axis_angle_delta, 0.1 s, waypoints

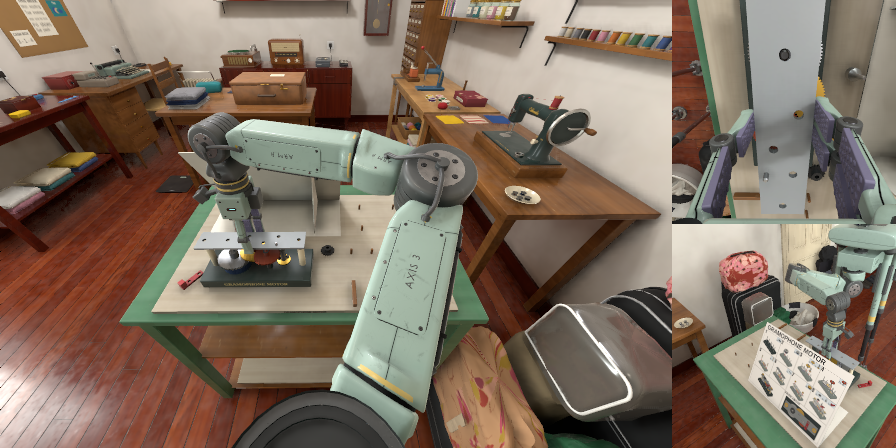R 678 122 900, 0 0 -100, 99 -15 0, 53. Camera 239 -14 1316, 73 -12 -67, -16 -99 0

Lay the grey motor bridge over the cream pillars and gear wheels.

position: 0.1 0.0 -0.6; rotation: 0.25 -0.85 0.46 0.8; gripper: 4.8
